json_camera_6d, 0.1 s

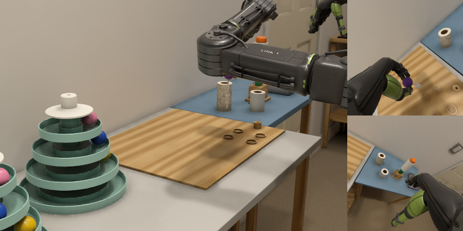R 493 -270 1671, -1 95 30, -64 -23 73, 96, tips 15 -12 123, 21 106 124, 4 106 125, -13 107 122, -28 104 102. L 161 -127 1528, -1 95 30, 78 19 -60, 23, tips 15 -26 124, 24 -64 126, 6 -64 125, -10 -41 57, -22 -41 52. Base. Camera 543, 1 -95 -30
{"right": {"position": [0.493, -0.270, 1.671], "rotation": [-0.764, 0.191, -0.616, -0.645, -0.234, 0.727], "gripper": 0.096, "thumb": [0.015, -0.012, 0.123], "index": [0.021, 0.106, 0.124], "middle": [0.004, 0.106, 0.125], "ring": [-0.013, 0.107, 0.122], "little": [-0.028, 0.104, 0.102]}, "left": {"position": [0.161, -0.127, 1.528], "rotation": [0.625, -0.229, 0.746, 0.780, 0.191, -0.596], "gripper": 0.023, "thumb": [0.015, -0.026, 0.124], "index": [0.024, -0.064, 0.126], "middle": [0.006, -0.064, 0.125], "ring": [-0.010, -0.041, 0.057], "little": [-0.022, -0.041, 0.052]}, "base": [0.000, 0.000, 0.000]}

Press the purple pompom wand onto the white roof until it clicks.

{"right": {"position": [0.493, -0.270, 1.672], "rotation": [-0.764, 0.192, -0.615, -0.645, -0.234, 0.728], "gripper": 0.096, "thumb": [0.015, -0.012, 0.123], "index": [0.021, 0.106, 0.124], "middle": [0.004, 0.106, 0.125], "ring": [-0.013, 0.107, 0.122], "little": [-0.028, 0.104, 0.102]}, "left": {"position": [0.118, -0.137, 1.498], "rotation": [0.613, -0.231, 0.756, 0.790, 0.186, -0.584], "gripper": 0.008, "thumb": [0.018, -0.044, 0.119], "index": [0.022, -0.054, 0.123], "middle": [0.006, -0.058, 0.122], "ring": [-0.010, -0.041, 0.057], "little": [-0.021, -0.041, 0.051]}, "base": [0.000, 0.000, 0.000]}
